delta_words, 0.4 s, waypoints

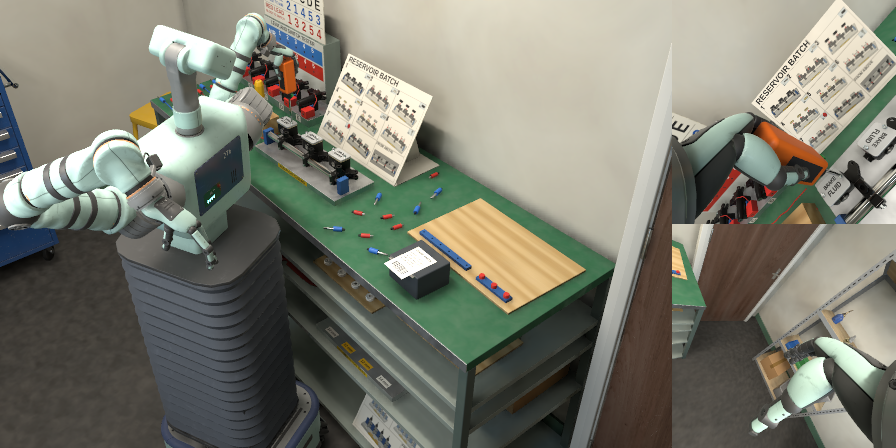R -287 779 957, 0 100 0, 88 0 -47, 81, tips 13 -10 103, 18 89 104, 3 90 105. L -200 1001 2113, 0 100 0, -84 0 -54, 35, tips 18 -15 104, 19 -63 105, 5 -61 105. Base. Camera 1284, -3 60 80, 100 4 0

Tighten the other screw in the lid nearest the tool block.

R right 0 L away 1 close 15t500458482i499522493m500520491 B500500500
